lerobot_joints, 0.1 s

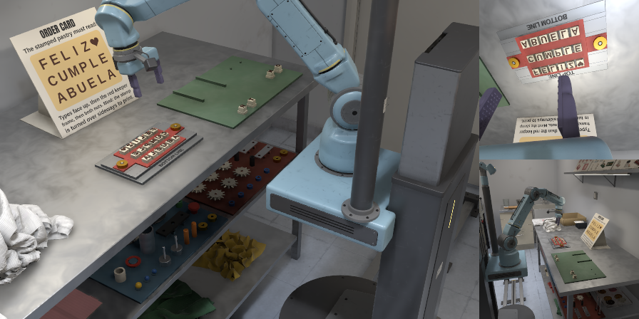R joints -30 32 4 82 -25 91 8, 498 292 1052, -18 -4 -98, 3 100 -5, 72. Torso joints 502. Base. Camera -457 1304 1739, 46 -70 -55, -84 -54 -1
{"j1.pos": -29.7, "j2.pos": 32.2, "j3.pos": 4.0, "j4.pos": 81.7, "j5.pos": -25.0, "j6.pos": 90.9, "j7.pos": 7.9, "grip.pos": 100, "t1.pos": 502.3, "forward.pos": 0.0, "left.pos": 0.0, "turn_left.pos": 0.0}

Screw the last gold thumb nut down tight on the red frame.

{"j1.pos": -25.8, "j2.pos": 30.8, "j3.pos": 6.7, "j4.pos": 81.6, "j5.pos": -28.2, "j6.pos": 97.2, "j7.pos": -7.0, "grip.pos": 100, "t1.pos": 502.2, "forward.pos": 0.0, "left.pos": 0.0, "turn_left.pos": 0.0}
